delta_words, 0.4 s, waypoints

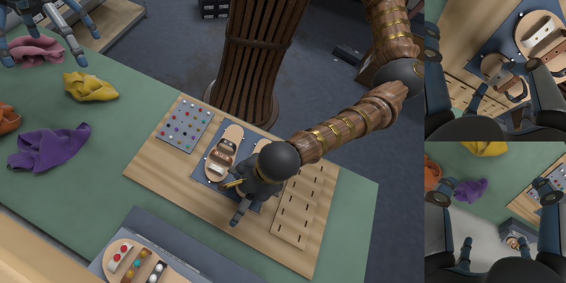R -380 392 442, -3 96 -28, 80 -14 -58, 195, tips 0 -110 179, 109 0 179, 0 109 179, -109 0 179. L 165 658 152, 4 100 7, -89 0 46, 57, tips 0 38 179, 137 0 165, 0 -39 179, -134 0 167. Camera 743, 5 91 42, 100 -6 0

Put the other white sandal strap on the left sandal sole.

R right 0 ccw 1t500500500m500500500 L down 9 tipnear 1 close 15t500498499i501500499m500503499r494500495
